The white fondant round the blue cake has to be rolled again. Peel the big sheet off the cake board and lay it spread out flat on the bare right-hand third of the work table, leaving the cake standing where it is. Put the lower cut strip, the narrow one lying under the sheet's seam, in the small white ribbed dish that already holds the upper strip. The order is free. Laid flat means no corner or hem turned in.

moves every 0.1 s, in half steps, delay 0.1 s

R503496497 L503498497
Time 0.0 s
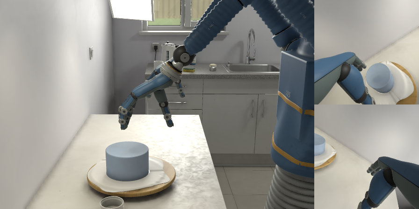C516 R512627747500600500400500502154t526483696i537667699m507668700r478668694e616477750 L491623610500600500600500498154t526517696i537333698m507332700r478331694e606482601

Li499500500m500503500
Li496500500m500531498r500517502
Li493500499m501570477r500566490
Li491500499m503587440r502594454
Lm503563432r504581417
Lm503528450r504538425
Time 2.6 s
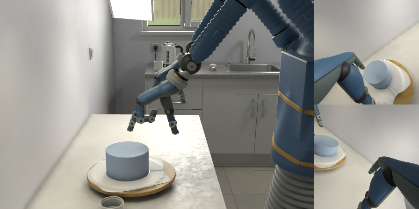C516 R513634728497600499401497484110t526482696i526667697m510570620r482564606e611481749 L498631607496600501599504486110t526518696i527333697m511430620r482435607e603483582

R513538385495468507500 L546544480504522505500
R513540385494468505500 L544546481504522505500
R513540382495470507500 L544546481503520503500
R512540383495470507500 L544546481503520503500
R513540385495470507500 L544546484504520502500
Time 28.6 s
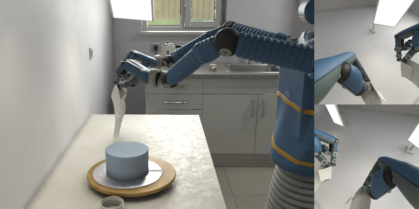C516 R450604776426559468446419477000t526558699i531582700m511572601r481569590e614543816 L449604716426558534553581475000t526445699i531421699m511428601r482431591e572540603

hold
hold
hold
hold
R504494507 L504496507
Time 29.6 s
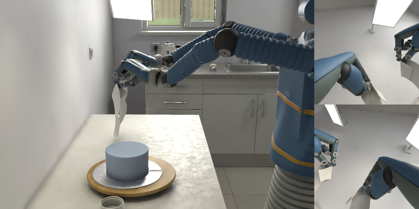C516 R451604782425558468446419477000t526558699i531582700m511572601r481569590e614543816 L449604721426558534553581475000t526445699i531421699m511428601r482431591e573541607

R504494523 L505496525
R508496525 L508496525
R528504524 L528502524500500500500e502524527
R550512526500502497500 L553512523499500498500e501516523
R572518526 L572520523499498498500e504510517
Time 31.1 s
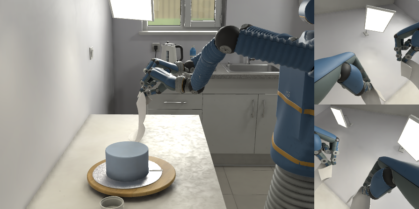C516 R486620791428563470442422476000t526558699i531582700m511572601r481569590e645550834 L485620730429562533557578474000t526445699i531421699m511428601r482431591e574539612

R565548493 L562550500
R563550491500498497500 L562552503497500497500
R562550490500498497500 L561552504e498540523
R559550487502498496500 L560552507499500496500
R558552485 L559554508499500496500
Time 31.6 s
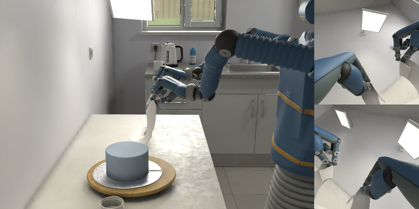C516 R500632789429564471441423476000t526558699i531582700m511572601r481569590e655556838 L499632731430564532558577473000t526445699i531421699m511428601r482431591e574544615

R556554482502498496500 L557554509498500494500
R556554482500498494500 L554554512e498558523
R554554481 L555556516496500495500e494572508
R553554479502500493500 L554556515e495576509
R552556475 L551556517498500494500e499572514
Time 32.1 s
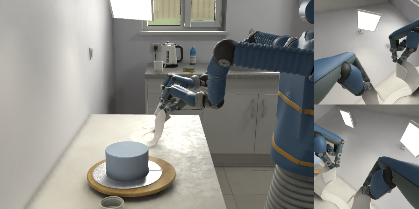C516 R512645786431566471439425475000t526558699i531582700m511572601r481569590e660561840 L511645734432567531561575472000t526445699i531421699m511428601r482431591e573556618

R550556476502500493500 L551556520e499578511
R549558475502498493500 L548558520498500494500e503578513
R546556477502498493500 L547558518498502494500e503584510
R540552479503498495500 L541552515499502496500e504578502
R534546485 L535548507499502496500e504572499
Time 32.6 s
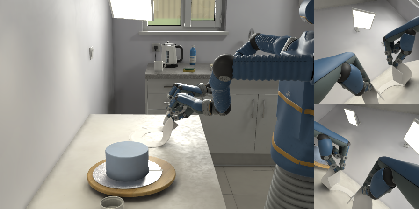C516 R522659781434570472436428473000t526558699i531582700m511572601r481569590e662564840 L521659739435570529564571471000t526445699i531421699m511428601r482431591e573571620

R522526489502498496500 L523528502
R512510493
hold
hold
L503496497
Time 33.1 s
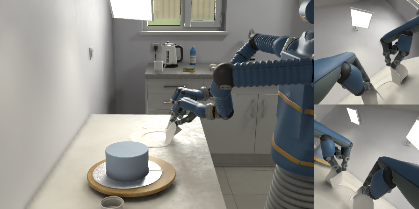C516 R525663780435571472435429472000t526558699i531582700m511572601r481569590e660564840 L524663739436571530564571470000t526445699i531421699m511428601r482431591e574576619

hold
hold
R510508502 L507510496
R515520506 L515522493
R521528516 L521530488
R521524522e482506497 L522526479
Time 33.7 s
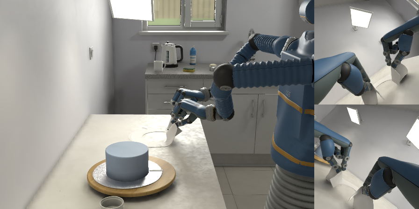C516 R527666781435571472435430472000t526558699i531582700m511572601r481569590e659564839 L526666739436571530564571470000t526445699i531421699m511428601r482431591e574578620

R522520529e489506499 L521522472
R522518529e492506496 L520520465
R523518530e492506496 L520518465
R523516530 L520520465
R525518526 L523518468
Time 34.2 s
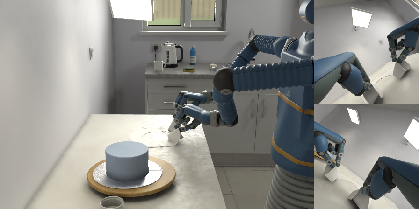C516 R531671788435571472435429472000t526558699i531582700m511572601r481569590e662566840 L530671732436571530564571470000t526445699i531421699m511428601r482431591e573581616

R528518521 L527518473
R532520513 L532520479
R534520506 L532524486
R534522500 L533526493
R531522500 L531522497
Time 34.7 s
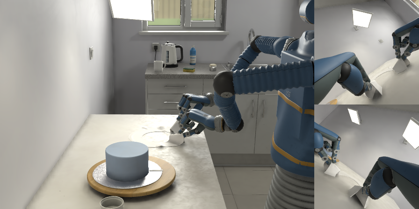C516 R537676791435571472435429472000t526558699i531582700m511572601r481569590e663567840 L536677728436571530564571470000t526445699i531421699m511428601r482431591e574585616

R524516498 L522514498
hold
hold
hold
hold
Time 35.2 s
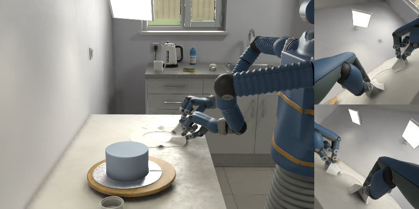C516 R540679791435571472435429472000t526558699i531582700m511572601r481569590e663568840 L539679728436571530564571470000t526445699i531421699m511428601r482431591e575587617

R514504488 L515506508500500497500e507518512
R526514478 L528516521e514534520
R537522466 L540524529e520556520
R539522465500500503500 L540522532501500502500e523568515
R537520464 L539522530501500504500e526580507
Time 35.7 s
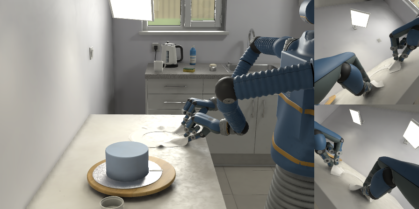C516 R545683787435571472435429473000t526558699i531582700m511572601r481569590e662569840 L544683732437571529565570470000t526445699i531421699m511428601r482431591e577594619

R536518465 L534520529e528578505
R523512475498498501500 L527514519e522558505
R513504487
hold
L500496497503502500500
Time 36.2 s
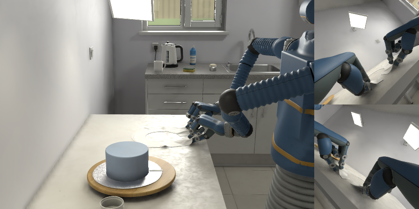C516 R549686782434569471436428473000t526558699i531582700m511572601r481569590e659570839 L549686737435570529564571470000t526445699i531421699m511428601r482431591e581604619

hold
hold
hold
hold
R507494499t501511496i501492497m500499501r500499501 L506496498t501492498i500501500m500500501r500500501
R511490501t501496499i499509501m500498508r500497507 L510492497t499524504i496466506m500501508r500502506
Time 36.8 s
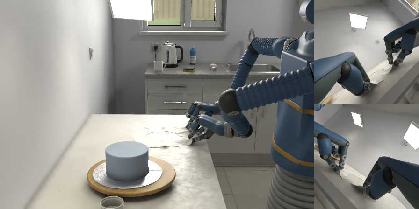C516 R549686782434570471436428473000t526558699i531582700m511572602r481569590e659570839 L549686737435570530564571471000t526445699i531420699m511428602r482431591e580604619

R518488503t500479500i496525502m500499509r500500510 L519490495t500558501i495436504m500502514r500502508
R524484504t500473501i496530501m500498513r500497513 L523486494t499563500i496420498m500499512r500504512
R529484504t500477500m500500510r500498510 L534494490t499571493m500500510r500502511
R535484505t500485500i498516499m500500508 L539504488t502569489m500501505
R538482508500502500500t500488500i499507498 L544506484t503570484i500488496m500501504
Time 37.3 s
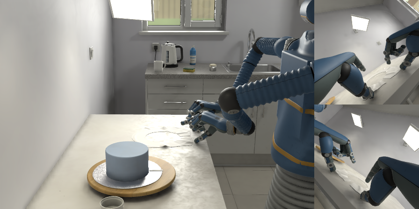C516 R554683783434570472436428472029t526537698i527613701m511570618r482565606e669570841 L553679736434569531563573472065t526475703i527340700m511430618r482436606e579602619

R539476509500502500500t500490500m500500502r500500501 L544504478496498495500t504576478
R533466509500502497500t500492500i500501499 L540496469495498494500t503575475
R527458511500502497500t501498500 L531492459494496492500t502568474i500494498e493498482
R517450511502504496500t500503500 L520486449492494491500t501559474e489492475
R512448511502506496500t500505500 L505474444495492494500t498518491e487488469
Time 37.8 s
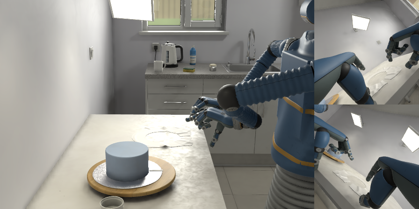C516 R561677785435572474434430473041t527527698i527617700m511570620r482565606e696577840 L560676729439574528568567471139t531549682i527338699m511430620r482435607e577599615

R506444510500508494500 L495444441495490494500t496477511e479466460
R503446510500508494500 L492440434494490490500t496470515
R502450512502508496500 L485448423494488487500t498474512
R501454510502506496500 L478456414496486485500t499486506
R498460510502506496500 L472466404496486485500e481468422
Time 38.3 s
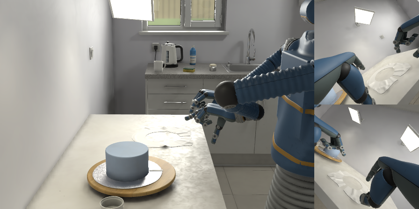C516 R561667788438576479428435475037t526531698i527617700m511570620r482565606e711578837 L558665714443580521576560475110t527519696i527337699m511430620r482435607e572591602

R496464508502504496500 L468472396494484484500e484472412
R495466507502504496500 L464478389495484481500e489474402
R495468507500504497500 L463484385495484481500e492472397
R495472507500504497500 L459488380496484480500e498470392
R495474507502504499500 L458492378497484481500e504470392
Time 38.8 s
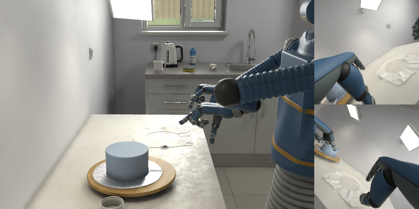C516 R560660791441578481425438477037t526531698i527617700m511570620r482565606e716578836 L550662690454588512586548482108t527517696i527337699m511430620r482435607e569584579

R495476507502504499500 L454494377497482481500e508470389
R494478505503504497500 L454494377496482483500e514470392
R494480505502504496500 L457498380495484481500e519472395
R495480504 L456500383495484481500e523472400
R495482504500504497500 L456502388497484481500
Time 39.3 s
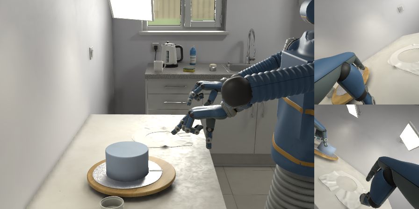C516 R558656793443580484422441478037t526531698i527617700m511570620r482565606e719581834 L541662663466594505594534492108t527517696i527337699m511430620r482435607e573577553

R495482504 L460504393497486484500
R494482505502504499500 L461506400498486486500e528474422
R494480505502504499500 L464508405497488487500e528482434
R494482505 L465510412497488487500e528488437
R494480505500504497500 L466512419498490488500e527492446
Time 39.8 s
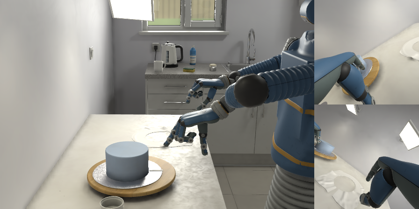C516 R556653794444582486421442480037t526531698i527617700m511570620r482565606e721587832 L532665641478598501598522500108t527517696i527337699m511430620r482435607e580572534

R495480507 L467516426498492491500e524494457
R495480507500504497500 L469524435499492493500e520500465
R495478507502506499500 L473532449499494496500e513510478
R494478508503506497500 L475540464e508522491
R492476506502506499500 L479544475
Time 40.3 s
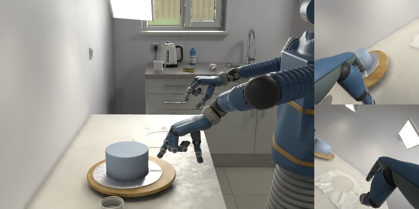C516 R555650796446583488419445483037t526531698i527617700m511570620r482565606e723595830 L525671628485599500599515505108t527517696i527337699m511430620r482435607e585572526

R494478505502504499500 L482540481
R497486503 L490526488
R500490500500502500500
L500498497
hold
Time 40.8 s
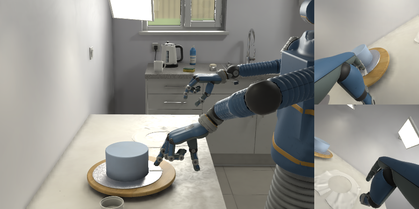C516 R554647797447584490417446484037t526531698i527617700m511570620r482565606e722598829 L523677625484599499599516505108t527517696i527337699m511430620r482435607e585575525

hold
R502496499
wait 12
L502500499
L499512498
L496524498
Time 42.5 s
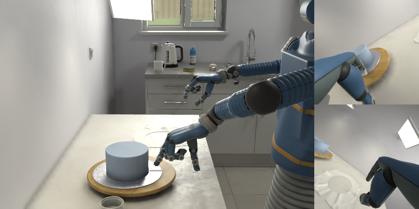C516 R554648797447584490418446484037t526531698i527617700m511570620r482565606e722598829 L523677625484599499599516505108t527517696i527337699m511430620r482435607e585575526

L496530495
L499524496500500500500
L503516497
L503508500
Li500496498
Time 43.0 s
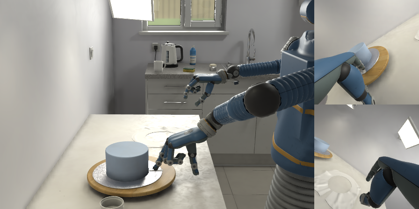C516 R554647797447584490418446484037t526531698i527617700m511570620r482565606e722598829 L522682625483599499598517505109t527517696i527336699m511430620r482435607e585578527

L502502499i500496498
Li501495498
L505502496i501494498
L516502497i501493497
L527502498i500492497
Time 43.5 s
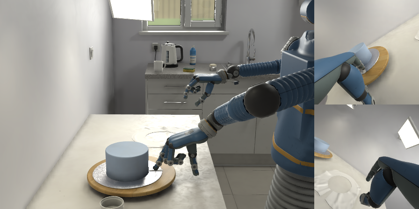C516 R554648797447584490418446484037t526531698i527617700m511570620r482565606e722598829 L522682625483598499598517506109t527517696i527335698m511430620r482435607e585578527

L535500502
L540502501
L538504499
L538506499
L537508500
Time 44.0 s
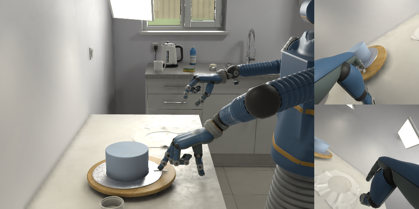C516 R554647797447584490418446484037t526531698i527617700m511570620r482565606e722598829 L530683625483598499598517506111t526517696i527331697m511430620r482435607e585578526

L538506502i500498499
L540504501i500499499
L537498500i500498499
L538500499
L534502500
